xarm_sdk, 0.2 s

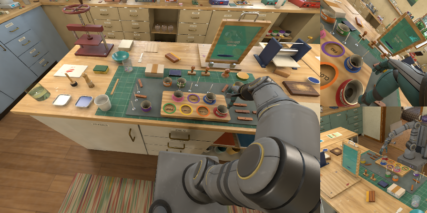R 409 -133 115, 0 0 -100, 99 -14 0, 68, tips 13 -1 105, 17 79 105, 3 80 105. Base. Head 6 54. Camera 10 166 572, 58 6 -81, 10 -99 0
arm.set_servo_cartesian([409.0, -133.2, 114.6, -179.9, 0.0, 81.9])
arm.set_gripper_position(721)
arm.move_thumb(13.0, -1.4, 104.5)
arm.move_index(17.3, 79.4, 105.3)
arm.move_middle(3.2, 79.6, 105.4)
base.move(0.0, 0.0, 0.0)
head.move(5.8, 54.5)

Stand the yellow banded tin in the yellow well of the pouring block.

arm.set_servo_cartesian([459.3, -171.0, 126.5, -180.0, 0.0, 79.9])
arm.set_gripper_position(725)
arm.move_thumb(13.1, -1.9, 104.5)
arm.move_index(17.3, 79.7, 105.3)
arm.move_middle(3.3, 80.3, 105.4)
base.move(0.0, -0.1, 0.0)
